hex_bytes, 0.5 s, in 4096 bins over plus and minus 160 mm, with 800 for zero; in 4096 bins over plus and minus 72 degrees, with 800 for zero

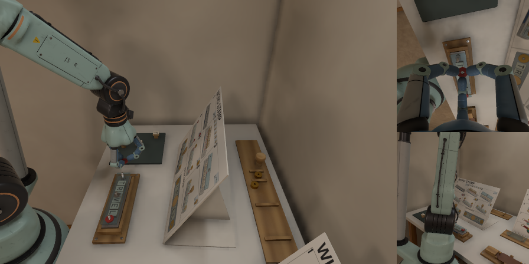R -221 509 565, -2 100 3, 79 3 -61, 16, tips 0 -16 132, 14 8 133, -14 7 132. Base. Camera 618, 1 58 82, 100 -1 0

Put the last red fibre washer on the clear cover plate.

79A7979F68077FA7F5FE380080080080080080080D810804800800800
